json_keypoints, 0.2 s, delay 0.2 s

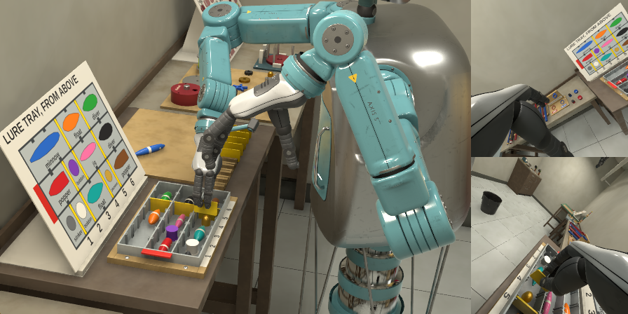R 381 56 73, 2 8 -100, 21 97 9, 0, tips 15 40 124, 21 53 125, 4 52 125. L 309 475 389, 0 0 -100, -100 0 0, 96, tips 15 12 123, 21 -106 124, 4 -106 125. Base. Camera 352 1483 900, -2 -89 -45, -100 -1 5
{"right": {"points": [378.9, 45.6, 192.5, 379.1, 45.9, 72.1, 383.4, 65.4, 73.8], "thumb": [15.3, 39.5, 123.8], "index": [20.7, 52.6, 125.1], "middle": [4.1, 52.1, 124.9]}, "left": {"points": [308.5, 475.5, 508.8, 250.7, 475.4, 388.7, 366.7, 475.2, 388.9], "thumb": [15.1, 12.0, 123.1], "index": [21.2, -105.7, 124.2], "middle": [4.1, -106.2, 125.3]}, "base": [0.0, 0.0, 0.000]}

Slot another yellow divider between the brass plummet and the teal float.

{"right": {"points": [379.1, 46.4, 188.4, 380.4, 45.1, 68.0, 383.9, 64.7, 69.4], "thumb": [16.1, 49.0, 120.6], "index": [20.1, 46.9, 122.5], "middle": [4.4, 48.0, 122.9]}, "base": [0.1, -0.2, 0.000]}
